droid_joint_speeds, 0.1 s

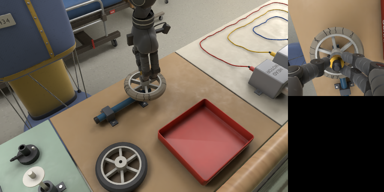R joints 147 -13 -134 106 -21 40 -131, 605 224 884, -1 0 -100, 95 -30 -1, 19, tips 0 -22 176, 15 20 178, -15 19 177. Torso joints 456. Camera 1031 -122 1384, -52 41 -75, 64 76 -2

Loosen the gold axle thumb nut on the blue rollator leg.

[-0.07, 0.05, 0.11, 0.01, -0.20, -0.06, 0.23, 0.86, 0.000, -0.033, 0.006, 0.000, 0.026, 0.005, 0.000, 0.020, 0.005, 0.006]
